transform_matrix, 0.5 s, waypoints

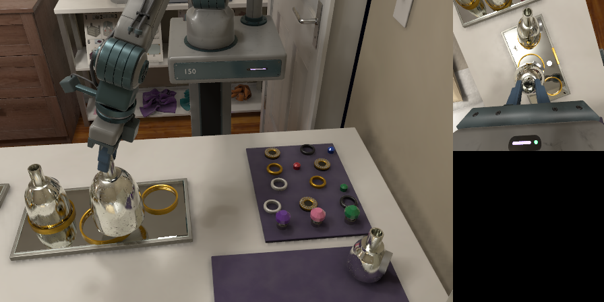R 648 -230 219, -7 -28 -96, -97 24 0, 26. Base. Camera 1304 -46 769, -77 6 -63, 7 100 0
matrix: -0.228 -0.971 -0.071 0.648 -0.931 0.238 -0.278 -0.230 0.286 0.003 -0.958 0.219; gripper: 0.026
base: 0.000 0.000 0.000

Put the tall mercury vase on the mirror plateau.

matrix: -0.555 -0.814 -0.171 0.632 -0.779 0.581 -0.236 -0.263 0.292 0.002 -0.956 0.215; gripper: 0.001
